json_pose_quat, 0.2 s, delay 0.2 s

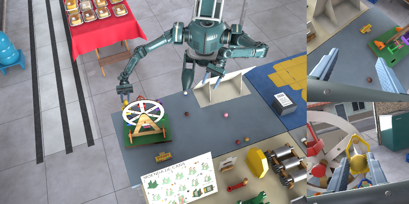R 685 -485 284, 96 29 -3, 29 -96 1, 32. L 608 51 424, 65 -34 -68, -46 -89 0, 68. Base. Camera 1666 19 1631, -58 -18 -79, -19 98 -9
{"right": {"position": [0.685, -0.485, 0.284], "rotation": [0.099, -0.710, -0.108, -0.689], "gripper": 0.032}, "left": {"position": [0.608, 0.051, 0.424], "rotation": [0.096, 0.890, -0.217, 0.390], "gripper": 0.068}, "base": [0.000, 0.000, 0.000]}

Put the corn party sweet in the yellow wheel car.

{"right": {"position": [0.699, -0.481, 0.283], "rotation": [0.102, -0.707, -0.105, -0.692], "gripper": 0.031}, "left": {"position": [0.609, 0.051, 0.424]}}
